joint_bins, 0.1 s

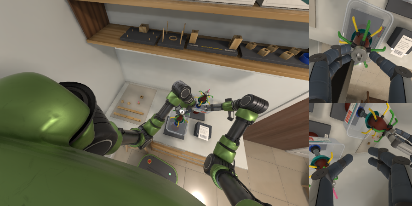R joints 3 21 109 15 -106 -119, 574 -116 328, -5 72 -69, -67 49 55, 30, tips 0 -24 146, 12 23 147, -12 23 147. L joints -21 14 120 26 -105 148, 482 26 298, -2 5 -100, 40 -91 -6, 35, tips 0 26 145, 12 -26 147, -12 -26 146. Torso joints 686. Base. Camera 96 33 920, 48 26 -83, 48 -88 0

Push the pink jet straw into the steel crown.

128 128 128 128 128 128 60 128 128 128 128 128 128 128 128 128 130 130 131 130 125 130 74 128 128 128 128 128 128 128 128 128 128 128 128 128
